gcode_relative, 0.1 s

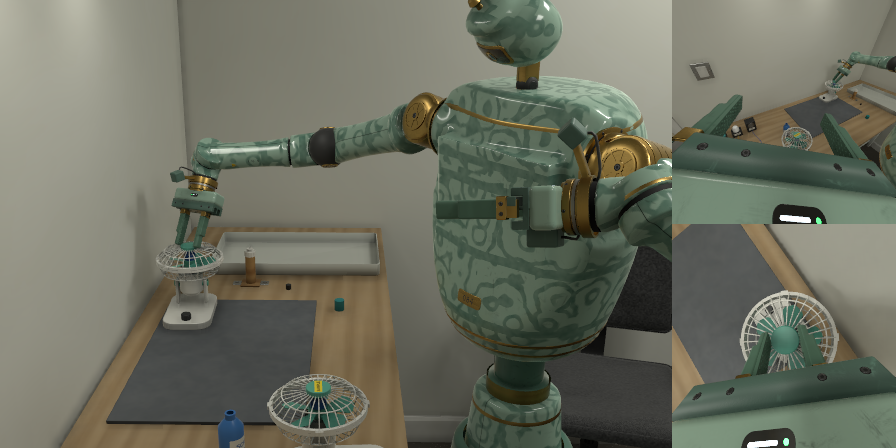R 421 -655 980, 43 29 -85, 56 -83 0, 38. L 432 289 1307, 46 -87 -17, -88 -41 -24, 110. Camera 1042 944 1579, -51 -80 -31, -84 54 0

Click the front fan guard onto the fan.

T1 G91 G1 X-0.2 Y0.1 Z-2.1 A0.0 B0.0 C0.0 S0.0
